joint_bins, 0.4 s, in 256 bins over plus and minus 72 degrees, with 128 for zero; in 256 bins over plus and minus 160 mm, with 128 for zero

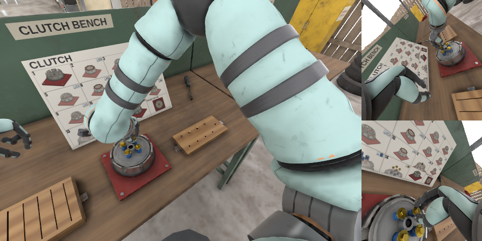R joints 131 25 -130 107 105 -68 158, 477 -75 124, 0 0 -100, 79 -61 0, 12, tips 8 27 103, 22 49 105, 6 55 106. L joints 64 70 -42 113 111 -78 26, 478 176 221, 0 -1 -100, -61 79 -1, 5, tips 13 -27 105, 13 -52 106, 6 -37 62. Torso joints 271. Base. Head -29 41. Camera 117 -39 551, 60 -37 -71, -48 -87 5

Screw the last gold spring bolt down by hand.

124 140 131 139 99 135 114 38 128 128 128 128 129 127 128 128 128 128 128 128 128 128 128 128 16 128 128 128 128 128 128 128 128 128 127 128 128 128 128 128
